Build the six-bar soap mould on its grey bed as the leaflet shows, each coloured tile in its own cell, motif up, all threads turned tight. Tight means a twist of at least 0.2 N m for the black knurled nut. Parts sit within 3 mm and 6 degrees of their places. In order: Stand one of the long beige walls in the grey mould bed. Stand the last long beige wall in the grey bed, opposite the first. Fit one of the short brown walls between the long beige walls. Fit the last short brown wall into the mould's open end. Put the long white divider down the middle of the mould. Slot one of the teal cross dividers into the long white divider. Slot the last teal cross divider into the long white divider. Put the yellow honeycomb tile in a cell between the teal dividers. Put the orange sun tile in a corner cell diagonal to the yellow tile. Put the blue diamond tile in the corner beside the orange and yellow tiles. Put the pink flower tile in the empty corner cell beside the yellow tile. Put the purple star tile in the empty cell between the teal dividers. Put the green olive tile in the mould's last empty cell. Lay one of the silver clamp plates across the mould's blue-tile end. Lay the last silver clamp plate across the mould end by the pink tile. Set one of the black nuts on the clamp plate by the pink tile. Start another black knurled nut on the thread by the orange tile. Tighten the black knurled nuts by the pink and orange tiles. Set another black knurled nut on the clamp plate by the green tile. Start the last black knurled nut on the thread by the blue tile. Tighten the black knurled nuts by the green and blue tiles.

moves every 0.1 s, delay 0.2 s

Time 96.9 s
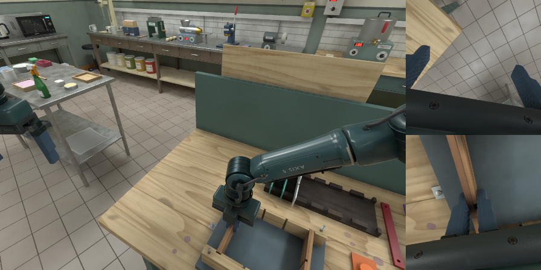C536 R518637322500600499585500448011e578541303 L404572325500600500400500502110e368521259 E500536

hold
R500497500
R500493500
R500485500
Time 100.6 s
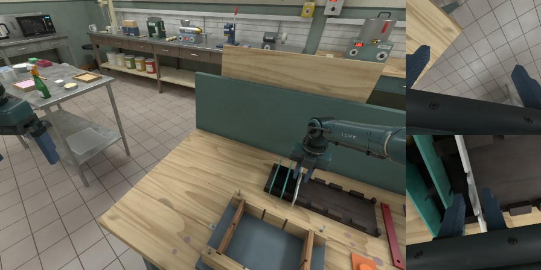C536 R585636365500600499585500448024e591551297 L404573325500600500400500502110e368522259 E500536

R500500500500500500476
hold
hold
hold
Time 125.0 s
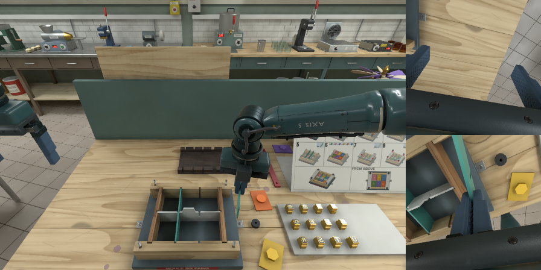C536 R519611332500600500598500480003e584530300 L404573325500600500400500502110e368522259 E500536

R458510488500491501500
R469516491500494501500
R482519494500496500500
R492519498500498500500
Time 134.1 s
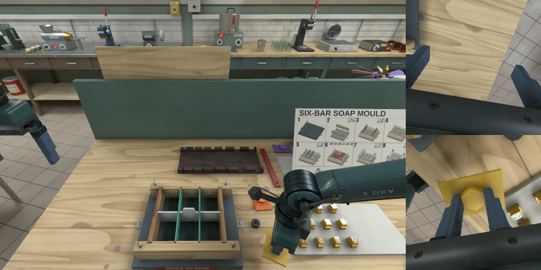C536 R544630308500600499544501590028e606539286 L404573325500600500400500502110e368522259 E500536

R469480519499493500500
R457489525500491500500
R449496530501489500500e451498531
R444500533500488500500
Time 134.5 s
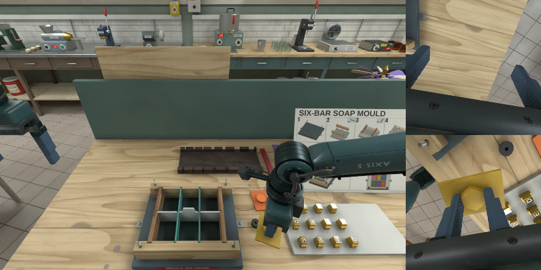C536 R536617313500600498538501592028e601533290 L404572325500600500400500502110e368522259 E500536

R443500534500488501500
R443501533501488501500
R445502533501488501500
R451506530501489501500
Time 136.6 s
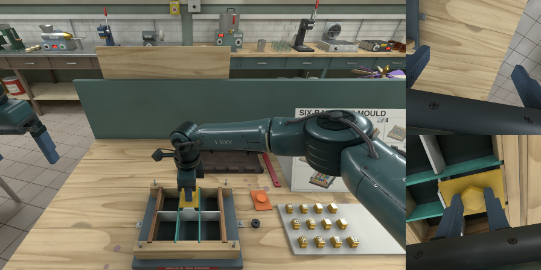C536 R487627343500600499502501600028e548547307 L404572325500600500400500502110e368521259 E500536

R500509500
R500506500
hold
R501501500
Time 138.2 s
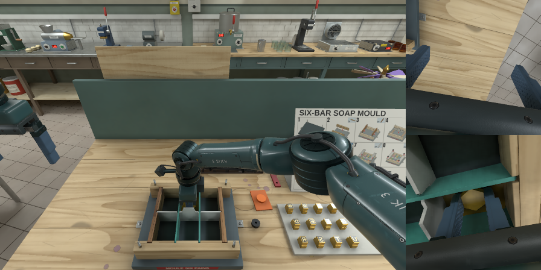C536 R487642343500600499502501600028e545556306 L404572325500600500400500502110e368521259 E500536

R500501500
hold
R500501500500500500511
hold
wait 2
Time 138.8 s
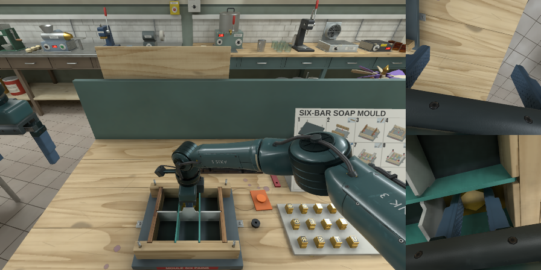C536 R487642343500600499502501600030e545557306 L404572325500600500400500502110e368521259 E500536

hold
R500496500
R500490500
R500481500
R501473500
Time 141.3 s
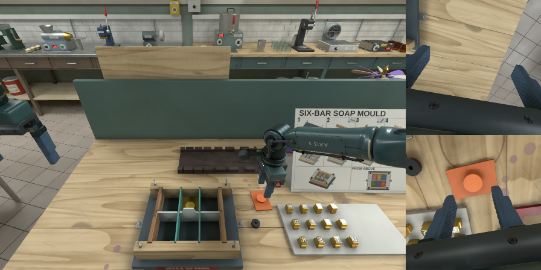C536 R549636353500600499494501600047e588549298 L404573325500600500400500502110e368522259 E500536

R500505500
hold
hold
R500503500
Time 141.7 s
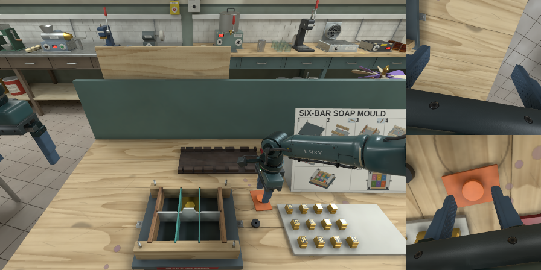C536 R548641353500600499493501600047e587552299 L404573325500600500400500502110e368522259 E500536

R500506500
R500510499
R500513499
R500511500
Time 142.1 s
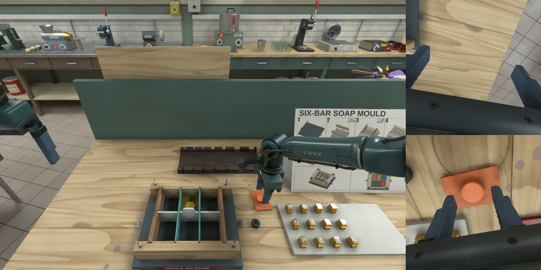C536 R549643353500600500494500600047e587552299 L404573325500600500400500502110e368522259 E500536

R500507500
R500504500
hold
hold
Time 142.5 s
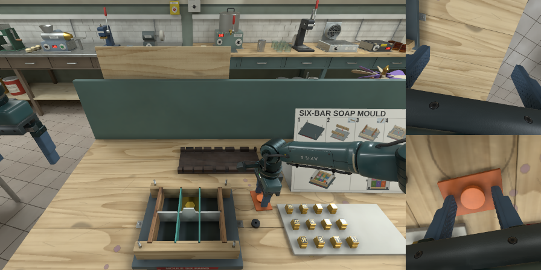C536 R549647353500600499494501600047e585555299 L404573325500600500400500502110e368522259 E500536

R500499500500501500460
R500499500500501500460
R500500500500500500460
R500500500500500500462
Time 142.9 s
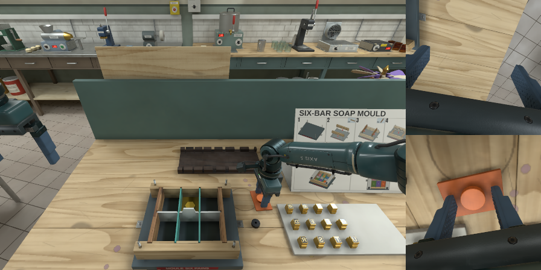C536 R549647353500600499494501600042e585555299 L404573325500600500400500502110e368522259 E500536

hold
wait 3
R500496500
R500490500
R500481500
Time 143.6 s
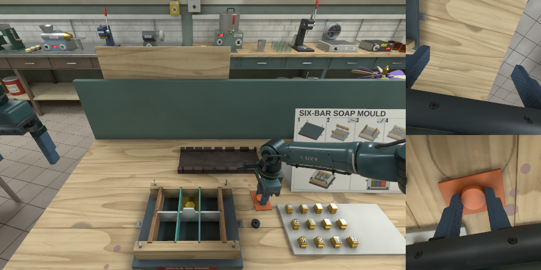C536 R549647353500600499494501600030e585555299 L404573325500600500400500502110e368522259 E500536

R500473500
R500464500
R500460499
R497459497
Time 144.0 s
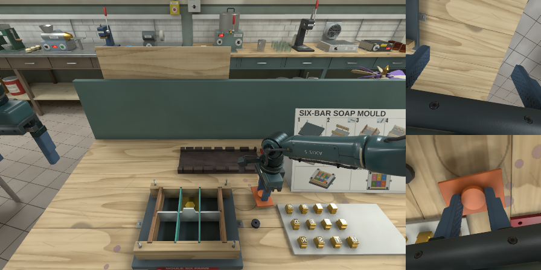C536 R549640353500600500494500600030e588551298 L404573325500600500400500502110e368522259 E500536

R493462495e505477498
R484470489
R475478482500501500500
R464487474500502500500
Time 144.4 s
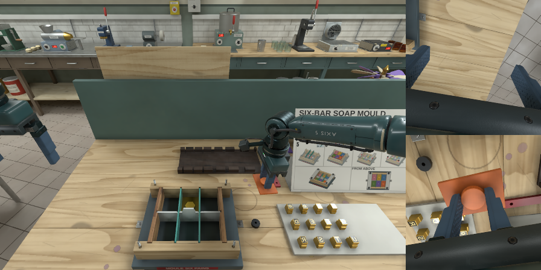C536 R547623352500600500494500600030e591542297 L404573325500600500400500502110e368522259 E500536

R455495468499503500500
R450499464499503500500
R448501464500503500500
R450503465500502500500e472496511
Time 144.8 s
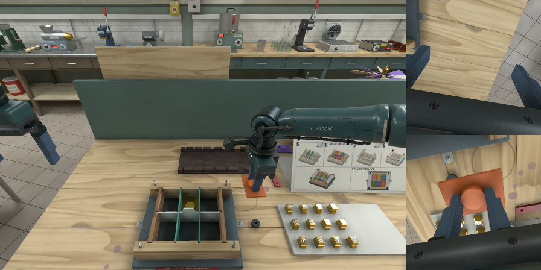C536 R532616342500600500497500600030e588537299 L404573325500600500400500502110e368522259 E500536

R454506467500502500500
R463511473500502500500
R472516480
R484519488500501501500
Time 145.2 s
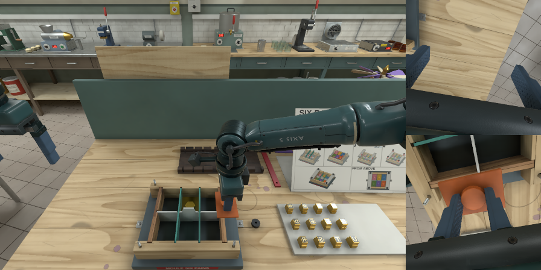C536 R511617327500600500501500600030e577536304 L404572325500600500400500502110e368521259 E500536

R492519495500501501500
R497516499
R499510500
R500505500
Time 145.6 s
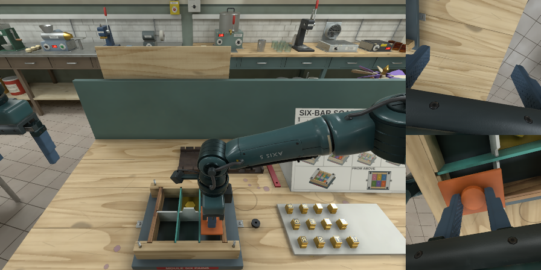C536 R502625321500600500503500600030e570540306 L404572325500600500400500502110e368521259 E500536

hold
hold
hold
R501500500
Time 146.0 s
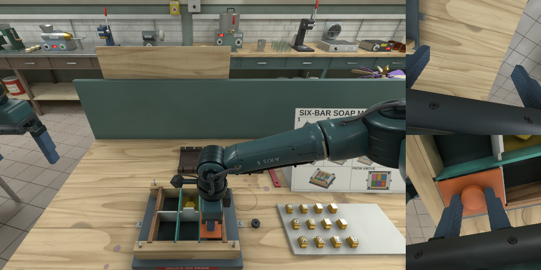C536 R502628321500600500503500600030e569542306 L404572325500600500400500502110e368521259 E500536

R501502499
R501504499
R500505499
R500505500
R500506500
R500505500
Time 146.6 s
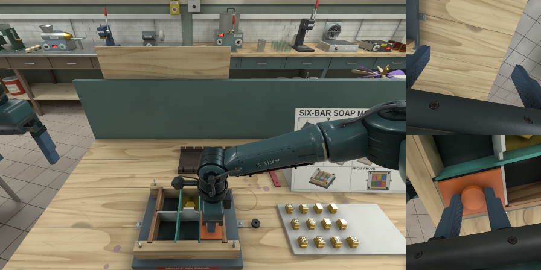C536 R502629321500600500503500600030e569543306 L404572325500600500400500502110e368522259 E500536

R500504500
hold
hold
hold
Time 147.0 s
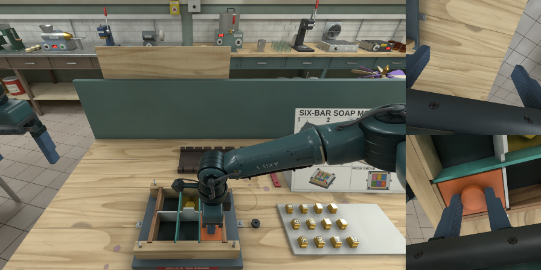C536 R502631321500600500503500600030e569544306 L404572325500600500400500502110e368522259 E500536

R500503500
R500508500
R500514500
R500518500
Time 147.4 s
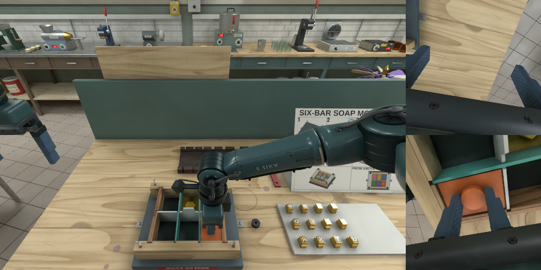C536 R502632321500600500503500600030e569545306 L404572325500600500400500502110e368521259 E500536

R500518500
R500515500
R500511500
R500506500
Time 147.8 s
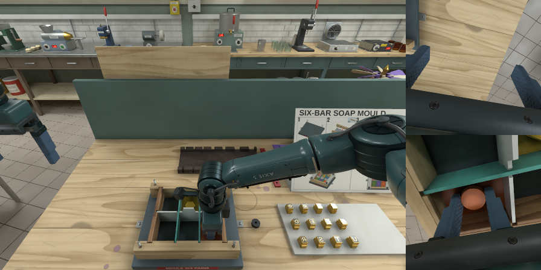C536 R502639321500600499502501600030e567549306 L404572325500600500400500502110e368521259 E500536

R500502500
hold
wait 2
R500500500500500500510
hold
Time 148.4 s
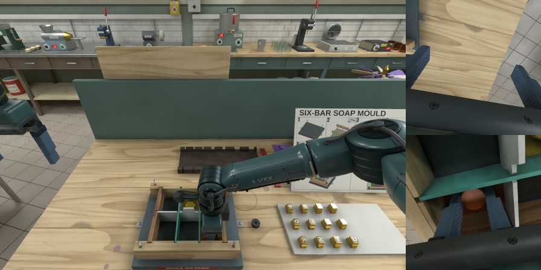C536 R502642321500600500503501600030e567551306 L404572325500600500400500502110e368521259 E500536

hold
hold
R500499500
R500494500
R500486500
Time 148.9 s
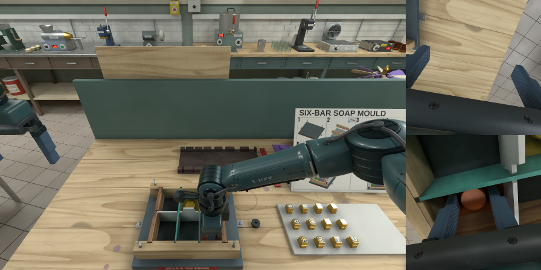C536 R502642321500600499503501600040e567551306 L404572325500600500400500502110e368522259 E500536

R500474500
R500464500
R501460499e506474500
R500461499
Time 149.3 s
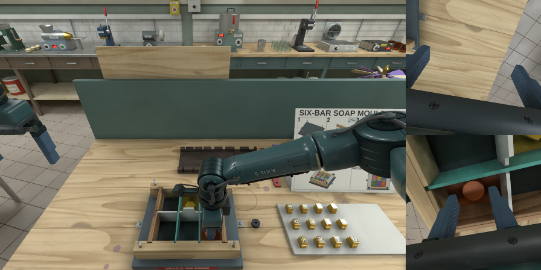C536 R502634321500600500503500600040e568547306 L404572325500600500400500502110e368522259 E500536

R500470500
R500481500
R500491500
hold
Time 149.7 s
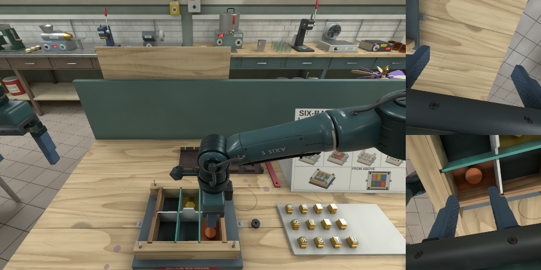C536 R502619321500600500503500600040e571538305 L404573325500600500400500502110e368522259 E500536

hold
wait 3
B501498501
B501495502
B502492504
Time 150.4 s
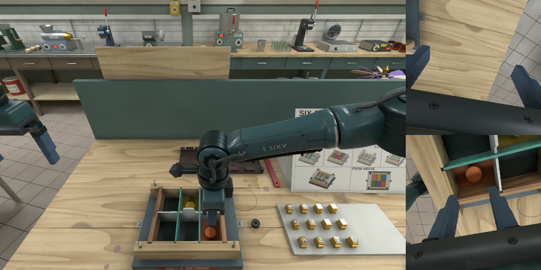C536 R502618321500600500503501600040e571537305 L404573325500600500400500502110e368522259 E500536

B502488505
B503484506
B504481507
B505478509
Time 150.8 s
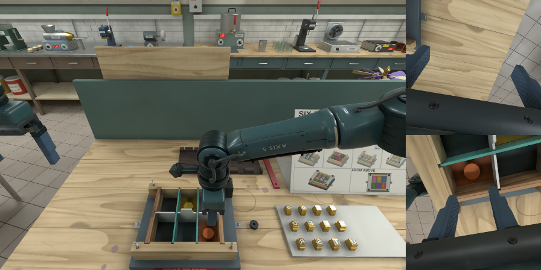C536 R502618321500600500503500600040e571537305 L404573325500600500400500502110e368522259 E500536

B505475510
B506472511
B506470512
B507468514
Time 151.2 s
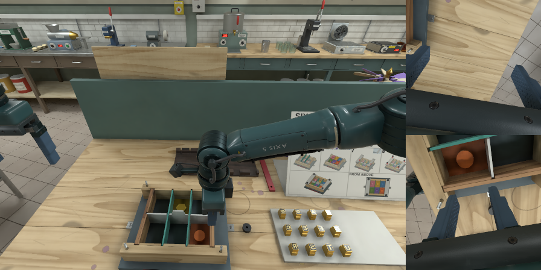C536 R502618321500600499503501600040e571537305 L404573325500600500400500502110e368522259 E500536

B507466514
B508464514
B508463515
B509462516
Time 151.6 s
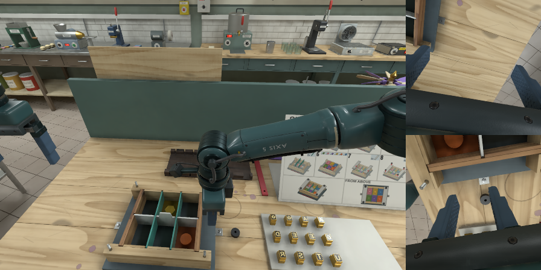C536 R502618321500600500503500600040e571537305 L404573325500600500400500502110e368522259 E500536

B509461516
B508461516
B508461516
B508461516
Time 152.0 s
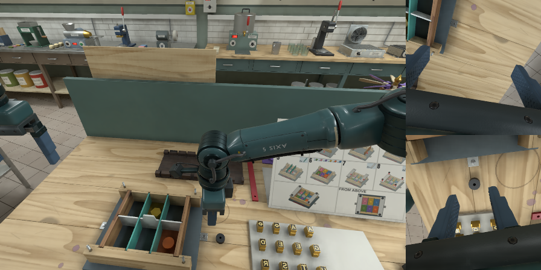C536 R502618321500600500503500600040e571537305 L404573325500600500400500502110e368522259 E500536

B508462515
B508463515
B508464515
B508465514
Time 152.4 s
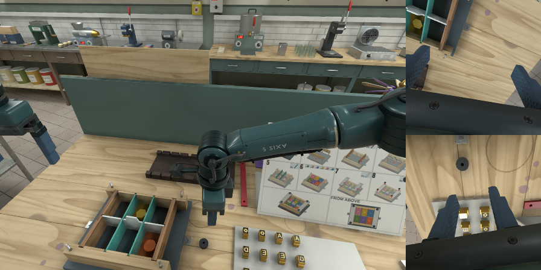C536 R502618321500600499503501600040e571537305 L404573325500600500400500502110e368522259 E500536

B507467513
B507470512
B506472512
B505474511
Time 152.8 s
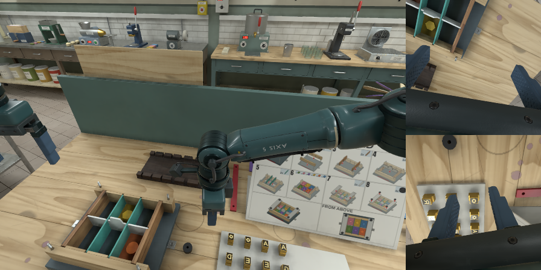C536 R502618321500600499503501600040e571537305 L404573325500600500400500502110e368522259 E500536

B505477509
B504480508
B503483506
B503487505
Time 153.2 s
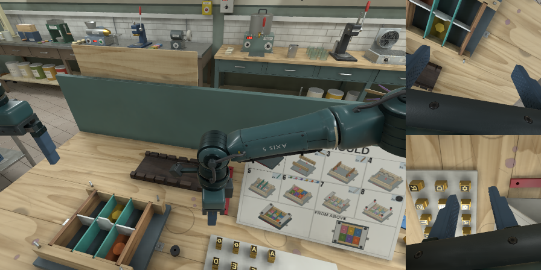C536 R502618321500600500503500600040e571537305 L404573325500600501400500502110e368522259 E500536

B502491504
B501494503
hold
hold
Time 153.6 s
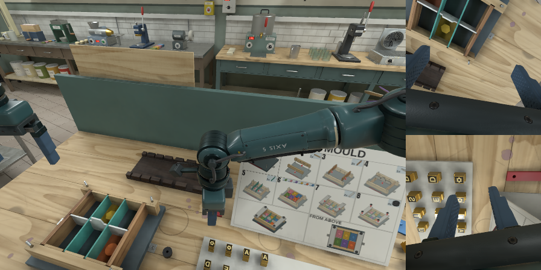C536 R502618321499600499503501600040e571537305 L404573325500600500400500502110e368522259 E500536

hold
R506498498500503500517
R514498496500506500500
R526499492500511500500
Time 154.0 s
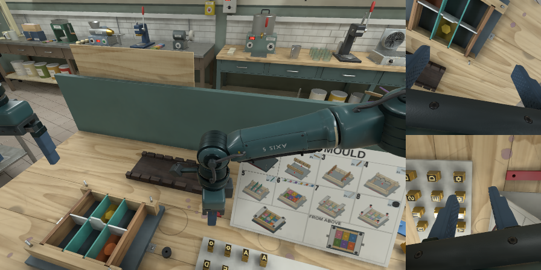C536 R502618321500600500503501600040e571537305 L404573325500600500400500502110e368522259 E500536

R537500488500516500500
R548500485500521500500
R557500482500525500500
R561500481500527500500e554495467
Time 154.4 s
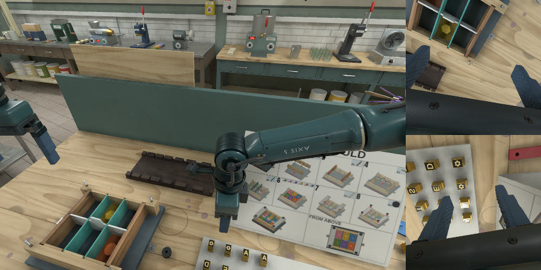C536 R513617317499600500518500598057e581535302 L404573325500600500400500502110e368522259 E500536

R561500481500527499500
R561500480499527499500
R561501480499527499500
R562501481500527500500
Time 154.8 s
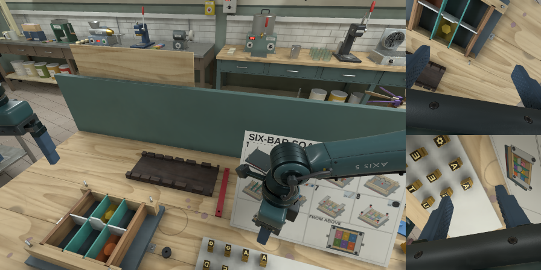C536 R538617309499600500554500584057e604534287 L404573325500600500400500502110e368522259 E500536

R562500481500526500500
R562500480500527499500
R561500480499527499500
R562500480499527499500
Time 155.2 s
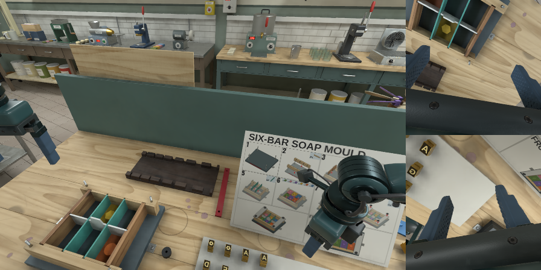C536 R564617300499600500583501556057e623537261 L404573325500600500400500502110e368522259 E500536

R562500481500527499500
R562501481500527499500
R562501481500527500500
R562500481500527500500
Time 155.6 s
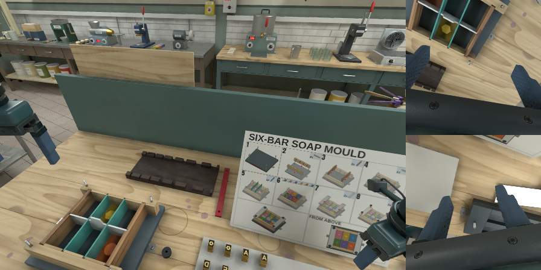C536 R590617291499600500598500519057e630544230 L404573325500600500400500502110e368522259 E500536

R562500481499527499500e491510462
R561500482499526499500e491510471
R559500485500526500500e493507480
R553500494500523500500e498502495
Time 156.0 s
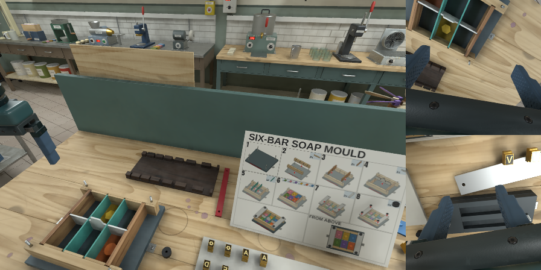C536 R616617282500600500598500478057e627549209 L404573325500600500400500502110e368522259 E500536

R544500507500519499500e504498512
R531500525500513499500e508494529
R520500540500508499500e511490543
R511500554e510485557
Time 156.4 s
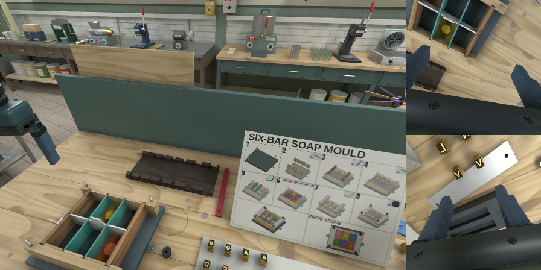C536 R639617279499600500585501447057e626550206 L404573325500600501400500502110e368522259 E500536

R504501561499501499500
R502500565
R501501564
R501505557
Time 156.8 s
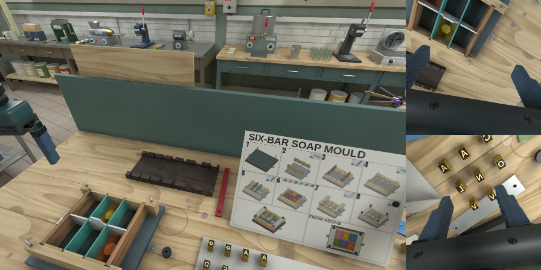C536 R645618299500600499580500440057e630544229 L404573325500600501400500502110e368522259 E500536

R500510549e483496556
R500517536501500500500
R500523524
R500529511
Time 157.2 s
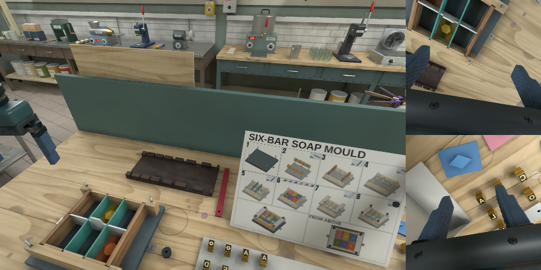C536 R646620323500600499580499440057e625540256 L404573325500600500400500502110e368522259 E500536

R500532504
R501530500
R501525500
R500517500
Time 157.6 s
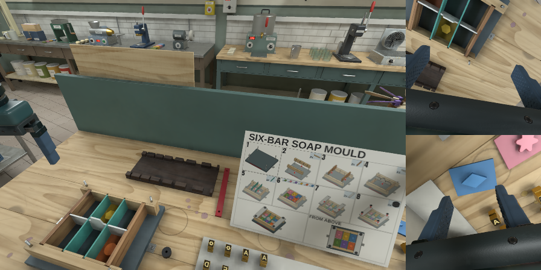C536 R647632330500600499580499440057e620546267 L404573325500600500400500502110e368522259 E500536

R499511500
hold
hold
R500500500
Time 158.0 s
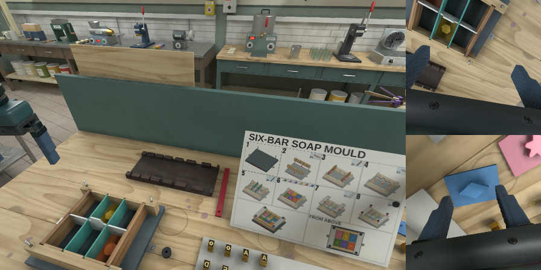C536 R647640330501600499580499440057e619550269 L404573325500600500400500502110e368522259 E500536

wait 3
R501500500
R501501500
hold
R500500500
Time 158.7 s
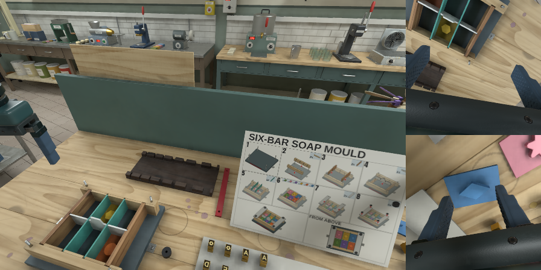C536 R647640330501600499580499440057e619550270 L404573325500600500400500502110e368522259 E500536

hold
hold
R500502499
R499505498
R499508498
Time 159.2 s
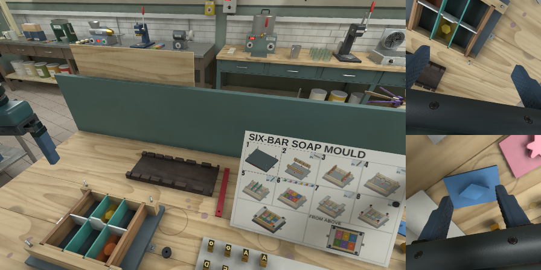C536 R647640330501600499580499440057e619550270 L404573325500600500400500502110e368522259 E500536

R499510498
R499511499
R500511500
R500508500
